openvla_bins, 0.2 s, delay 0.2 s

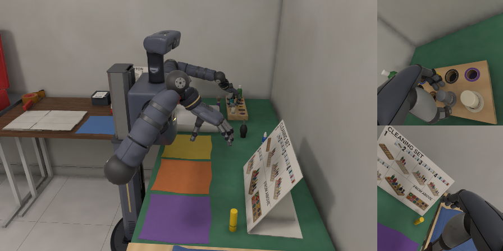R 73 43 997, 1 89 45, 100 3 -7, 96, tips 15 -12 123, 21 106 124, 4 106 125, -13 107 122, -28 104 102. L 288 -137 1986, 0 89 45, -89 20 -41, 41, tips 15 -19 125, 24 -74 126, 6 -75 125, -10 -41 64, -22 -39 59. Base. Camera 842, -1 -89 -45

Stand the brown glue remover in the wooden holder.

128 128 128 128 128 128 255 128 128 128 128 128 128 128 128 128 128 128 128 128 128 128 128 120 124 128 128 128 109 128 128 128 128 128 128 128 128 128 128 129 129 128 128 128 128 128 128
